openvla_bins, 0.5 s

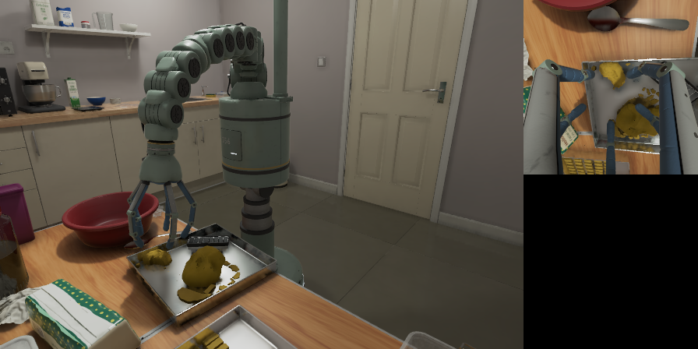R -241 145 736, -8 98 21, 96 13 -24, 93, tips 0 -53 191, 50 -16 191, 31 42 191, -31 43 191, -50 -16 191. Camera 1174, -2 -95 -32

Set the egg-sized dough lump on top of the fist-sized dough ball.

126 144 131 144 109 129 131 128 128 128 128 128 128 128 128 128 128 128 128 128 128 128
